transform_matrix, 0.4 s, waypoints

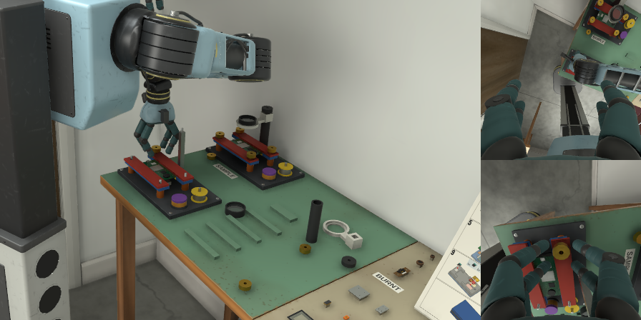R 398 28 69, 0 0 -100, 87 -49 0, 33, tips 19 -24 131, 19 25 131, -19 24 131, -19 -24 131. L 397 108 438, 0 0 -100, 0 -100 0, 112, tips 19 66 131, 19 -66 131, -19 -66 131, -19 66 131. Base. Camera -737 -825 759, 79 42 -45, 50 -86 8
right matrix: 0.487 0.873 0.003 0.398 0.873 -0.487 -0.002 0.028 -0.001 0.003 -1.000 0.069; gripper: 0.033; thumb: 0.019 -0.024 0.131; index: 0.019 0.025 0.131; middle: -0.019 0.024 0.131; ring: -0.019 -0.024 0.131
left matrix: 1.000 0.001 -0.002 0.397 0.001 -1.000 -0.001 0.108 -0.002 0.001 -1.000 0.438; gripper: 0.112; thumb: 0.019 0.066 0.131; index: 0.019 -0.066 0.131; middle: -0.019 -0.066 0.131; ring: -0.019 0.066 0.131
base: 0.000 0.000 0.000

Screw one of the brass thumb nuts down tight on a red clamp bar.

right matrix: -0.543 0.840 0.002 0.411 0.840 0.543 0.001 0.022 0.000 0.003 -1.000 0.070; gripper: 0.031; thumb: 0.019 -0.022 0.131; index: 0.019 0.022 0.131; middle: -0.019 0.021 0.131; ring: -0.019 -0.022 0.131
left matrix: 1.000 0.001 -0.002 0.397 0.001 -1.000 0.000 0.108 -0.002 0.000 -1.000 0.438
